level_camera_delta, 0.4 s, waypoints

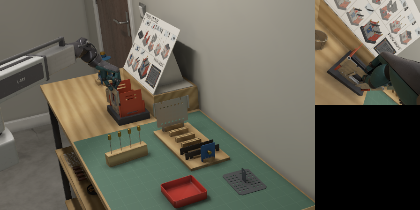R -273 819 2152, 4 99 -14, 93 1 36, 0, tips 15 41 122, 24 54 121, 6 54 123, -8 29 64, -17 31 56. Base. Camera 964, -4 39 92, 100 9 0

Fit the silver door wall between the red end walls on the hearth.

R501515497502500500501t500499500i500502500m500501500r500500499l500500501 B500500500
